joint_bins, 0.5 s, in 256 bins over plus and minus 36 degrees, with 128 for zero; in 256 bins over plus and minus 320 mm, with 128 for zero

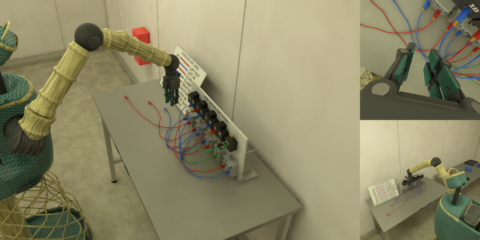R joints 142 -2 4 88 -1 -54 -6, 829 -174 245, 0 -1 -100, 19 -98 1, 29. Torso joints 646. Base. Camera 3 -1569 1368, 42 67 -61, 85 -53 0

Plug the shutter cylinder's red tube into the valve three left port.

121 113 165 131 112 138 88 65 128 128 128 128
